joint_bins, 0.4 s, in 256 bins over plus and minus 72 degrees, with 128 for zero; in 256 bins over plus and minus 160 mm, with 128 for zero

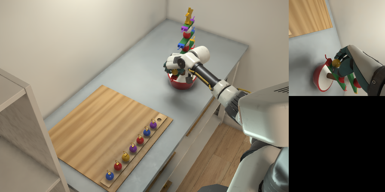R joints 28 49 60 46 -49 -49, 514 -679 167, 14 -48 -87, 96 27 1, 28, tips 15 25 124, 21 69 125, 4 69 125, -12 63 122, -27 66 110. Torso joints 392. Base. Camera 62 316 1074, 38 -60 -70, -85 -53 0

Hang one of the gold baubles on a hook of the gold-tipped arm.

128 128 128 128 128 128 117 128 117 128 128 138 128 128 137 128 128 137 128 128 139 128 128 128 128 128
